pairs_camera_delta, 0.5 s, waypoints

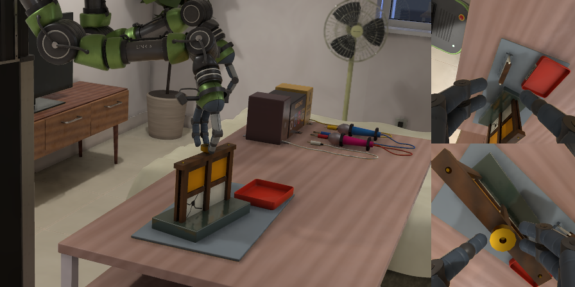R -21 0 1738, -8 95 31, -42 -31 85, 38, tips 0 -28 145, 12 27 146, -12 27 146. L -1 -139 2026, -8 99 8, 99 9 -9, 39, tips 0 29 146, 12 -27 147, -12 -27 147. Base. Camera 700, 6 -96 -28

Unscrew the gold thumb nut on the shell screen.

R: position x=+1 y=+0 z=+0 rotation rx=-4.6 ry=+65.4 rz=+19.2 grip=-1 thumb thumb_x=+0 thumb_y=+0 thumb_z=+0 index index_x=+0 index_y=+0 index_z=+0 middle middle_x=+0 middle_y=+0 middle_z=+0 | L: position x=+0 y=+0 z=+0 grip=+1 thumb thumb_x=+0 thumb_y=+1 thumb_z=+0 index index_x=+0 index_y=+0 index_z=+0 middle middle_x=+0 middle_y=+0 middle_z=+0 | base forward=+0 left=+0 turn_left=+0.0
